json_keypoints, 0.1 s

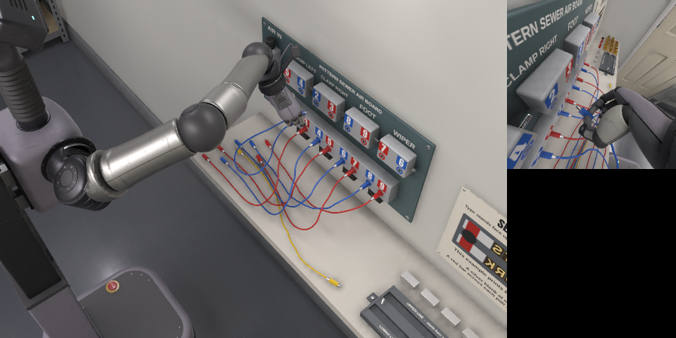R 594 -210 259, 44 15 -89, -22 -94 -27, 0, tips 15 29 90, 15 47 92, 5 38 53, -8 36 47. Base. Camera -62 -953 1269, 36 52 -77, 80 -60 -4
{"arm": {"points": [541.2, -228.1, 365.4, 596.4, -200.7, 261.9, 591.9, -219.8, 256.5], "thumb": [15.3, 29.3, 90.2], "index": [15.4, 46.7, 92.3], "middle": [5.5, 37.6, 52.6], "ring": [-8.2, 36.1, 46.6]}, "base": [0.0, 0.0, 0.000]}

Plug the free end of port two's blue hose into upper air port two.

{"arm": {"points": [542.1, -228.4, 364.5, 597.6, -201.2, 261.2, 593.1, -219.9, 255.8], "thumb": [16.3, 40.2, 85.2], "index": [17.4, 35.7, 85.3], "middle": [5.5, 37.1, 53.4], "ring": [-8.3, 36.1, 46.6]}}
